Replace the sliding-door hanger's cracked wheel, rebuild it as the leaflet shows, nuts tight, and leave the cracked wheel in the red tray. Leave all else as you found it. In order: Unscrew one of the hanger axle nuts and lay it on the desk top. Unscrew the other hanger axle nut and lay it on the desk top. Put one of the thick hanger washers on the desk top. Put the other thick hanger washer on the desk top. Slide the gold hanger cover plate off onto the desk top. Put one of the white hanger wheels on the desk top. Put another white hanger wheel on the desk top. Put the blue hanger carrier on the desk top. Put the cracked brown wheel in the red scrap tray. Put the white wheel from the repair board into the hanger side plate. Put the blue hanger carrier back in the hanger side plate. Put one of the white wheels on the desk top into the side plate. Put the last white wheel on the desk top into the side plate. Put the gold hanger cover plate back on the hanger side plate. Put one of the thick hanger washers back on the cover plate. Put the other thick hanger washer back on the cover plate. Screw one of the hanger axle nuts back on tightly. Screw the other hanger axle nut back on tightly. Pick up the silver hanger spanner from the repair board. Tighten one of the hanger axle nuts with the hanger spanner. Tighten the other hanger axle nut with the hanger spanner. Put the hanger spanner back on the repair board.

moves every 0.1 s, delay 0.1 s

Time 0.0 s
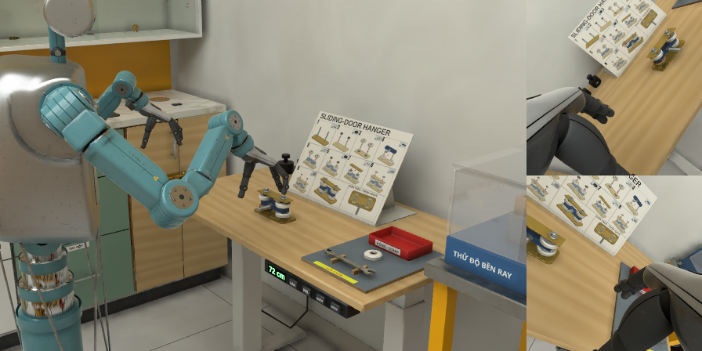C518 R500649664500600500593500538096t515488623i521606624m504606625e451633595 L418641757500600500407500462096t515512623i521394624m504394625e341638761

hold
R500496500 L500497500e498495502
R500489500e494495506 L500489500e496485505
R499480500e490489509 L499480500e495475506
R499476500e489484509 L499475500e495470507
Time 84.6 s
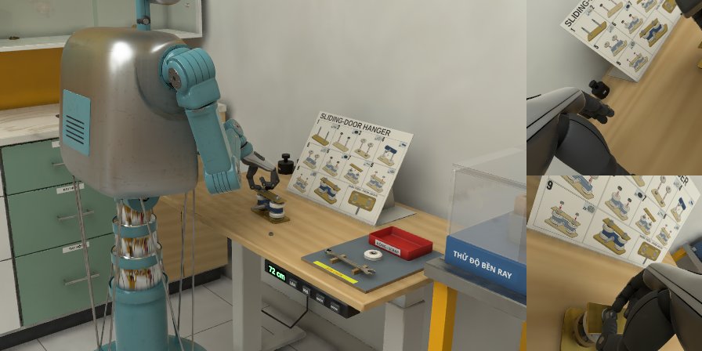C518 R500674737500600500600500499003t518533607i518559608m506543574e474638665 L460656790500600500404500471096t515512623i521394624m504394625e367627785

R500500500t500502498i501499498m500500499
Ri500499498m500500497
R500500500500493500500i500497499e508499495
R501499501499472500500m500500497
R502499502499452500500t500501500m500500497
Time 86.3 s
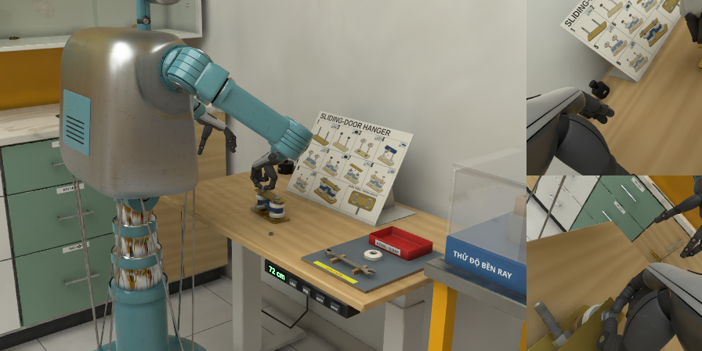C518 R500674739501600499422501563002t518534606i518558608m506544567e518610655 L460656790500600500404500471096t515512623i521394624m504394625e367627785

R497500501499442501500
R497500500499441500500e486485560
R497500499499441500500
R497500499499441500500
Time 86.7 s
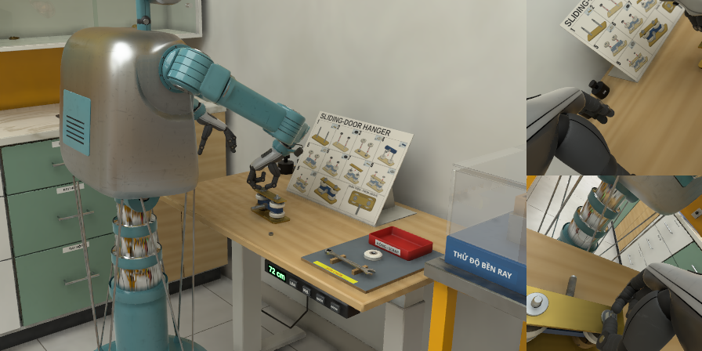C518 R500674739500600500401500483002t518534606i518558608m506544567e515606678 L460656790500600500404500471096t515512623i521394624m504394625e367627785

R498500499499441500500
R498500498499441499500e477488535
R499499498499451499500
R499499499499474499500
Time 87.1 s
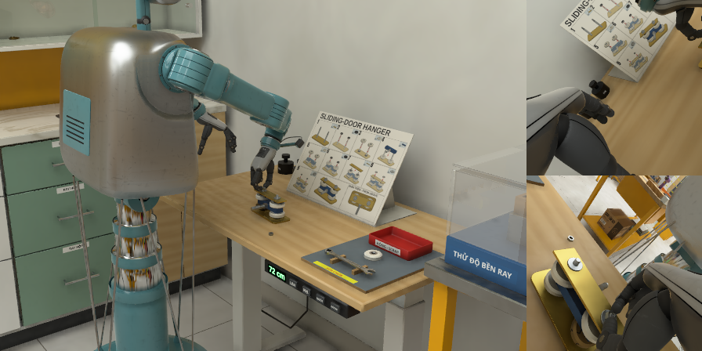C518 R499674738500600500447500415002t518534606i518558608m506544567e505600696 L460656790500600500404500471096t515512623i521394624m504394625e367627785

hold
hold
hold
R500501500500500500500t499501499i500498499
Rt500501500i500499500
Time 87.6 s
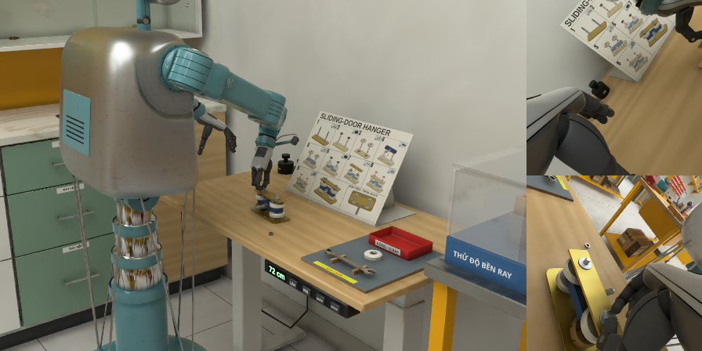C518 R499674738500600499459500409002t518534606i518558608m506544567e503599699 L460656790500600500404500471096t515512623i521394624m504394625e367627785

Rt500499500i500501500
Rt500498500i500502500
Rt500497501i500503500
Rt500496501i499503500
Rt500497500i499504500m500500501
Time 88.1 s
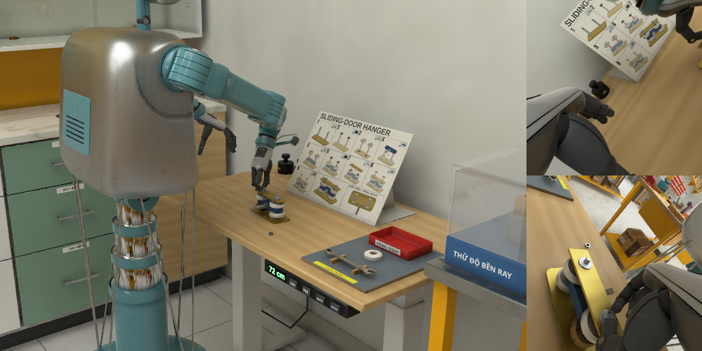C518 R499674738500600500459500409005t518532606i518559608m506544567e503599699 L460656790500600500404500471096t515512623i521394624m504394625e367627785

Rt500500499m500499504
R500500500500510500500m500499505
R500500501500533500500t499501500m500500502
R501500501500551500500m500500502
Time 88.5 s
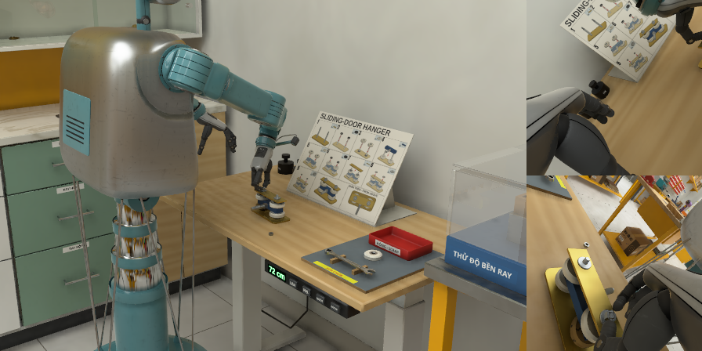C518 R499674738500600499454500411008t518530606i518563608m506543570e503600698 L460656790500600500404500471096t515512623i521394624m504394625e367627785

R501500501500558500500m500500502
R501500501500559500500m500500502
R502500501500559500500m500500502
R502500501501558500500m500500502e520512443
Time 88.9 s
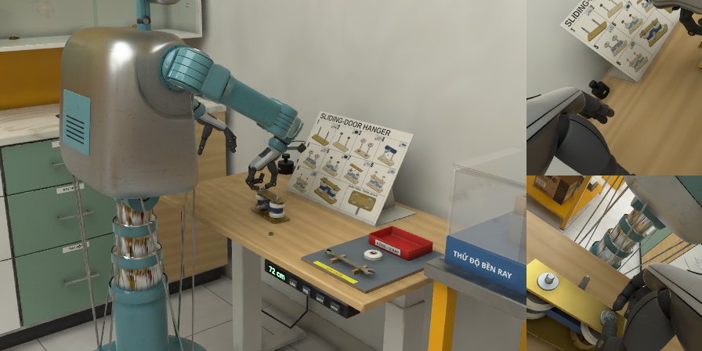C518 R499674739501600499404500471008t517530606i518564608m506543572e511605685 L460656790500600500404500471096t515512623i521394624m504394625e366627785

R502500500501558499500
R502500500501557500500
R501499500501555500500
R501499500501552500500
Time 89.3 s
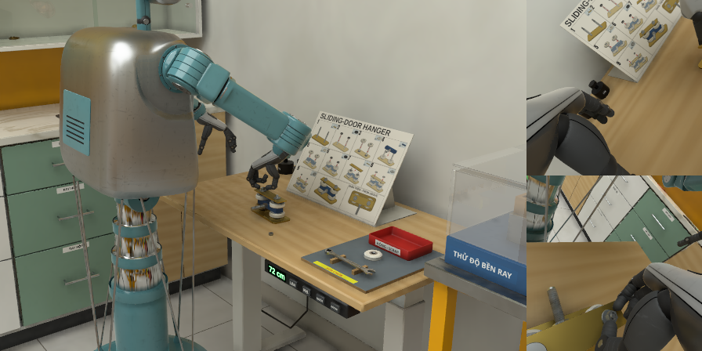C518 R500674739501600498415502553008t517530606i518564608m506543574e518609661 L460656790500600500404500471096t515512623i521394624m504394625e366627785

R500499499502550500500e492512464
R500500499502549500500
R500500499501550499500
R500500499501552499500
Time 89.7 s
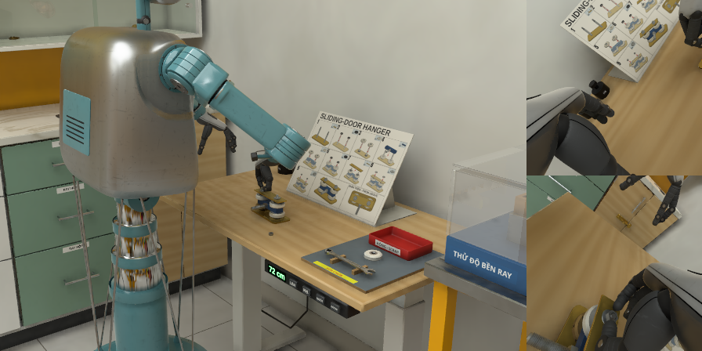C518 R501674738500600498474502596008t517530606i518564608m506543574e515614646 L460656790500600500404500471096t515512623i521394624m504394625e366627785

R500500499501554499500
R500500499501557499500
R500500499500559498500
R499500499500559498500
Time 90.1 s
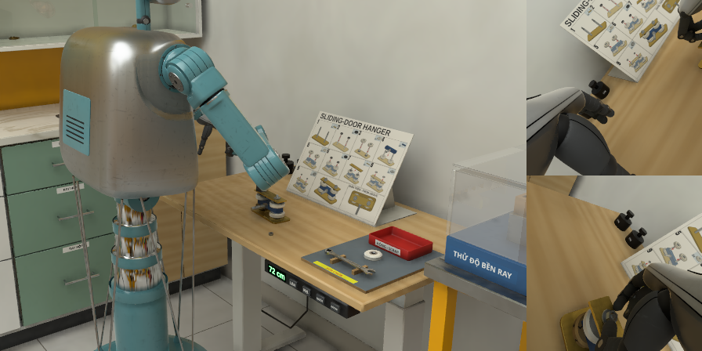C518 R501674738499600499550501587008t517530606i518564608m506543574e500628644 L460656790500600500404500471096t515512623i521394624m504394625e367627785

R499500499499559498500e453521542
R498500499499559499500
R497499499499546499500
R497499499499523499500
